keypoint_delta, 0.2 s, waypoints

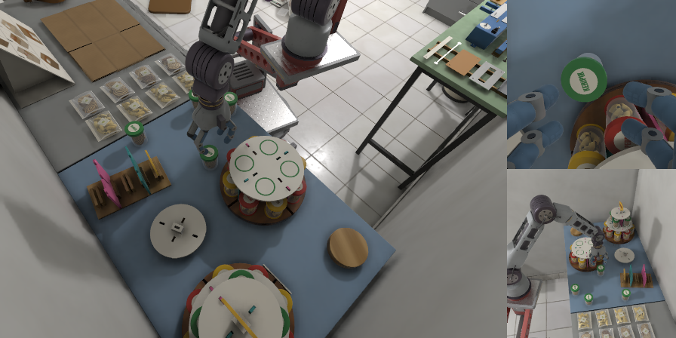R -75 630 446, -4 100 -5, 80 6 59, 53, tips 18 -35 146, 18 35 146, -18 35 147, -18 -35 146. Base. Camera 1543, 6 87 49, 100 -7 0

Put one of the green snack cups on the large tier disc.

R480525495506504505513496511t500500500i500500500m500500500r500500500 B500500500
